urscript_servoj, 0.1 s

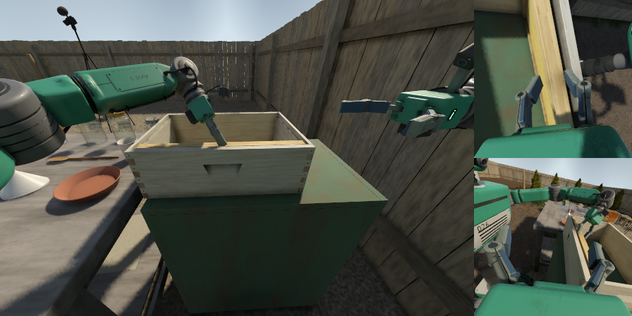R joints 144 73 47 115 9 -57 97, 393 -244 1186, -5 100 -7, 100 5 -3, 116. L joints 107 11 81 54 145 92 -38, 555 17 1061, -40 -49 -78, -89 0 45, 40. Torso joints 241. Base. Camera 133 -7 1267, 85 -4 -52, -5 -100 0
servoj([2.5097, 1.2821, 0.8127, 2.0043, 0.1641, -0.9987, 1.7011]) # right
rq_move(0) # right
servoj([1.8605, 0.1927, 1.4223, 0.9401, 2.5340, 1.6058, -0.6661]) # left
rq_move(166) # left
set_torso([0.241])
set_base([0.000, 0.000, 0.0000])

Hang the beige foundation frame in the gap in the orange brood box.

servoj([2.5083, 1.2809, 0.8129, 2.0028, 0.1650, -0.9992, 1.7001]) # right
servoj([1.8566, 0.1943, 1.4191, 0.9411, 2.5193, 1.5915, -0.6812]) # left
rq_move(167) # left
set_base([0.000, 0.000, 0.0001])
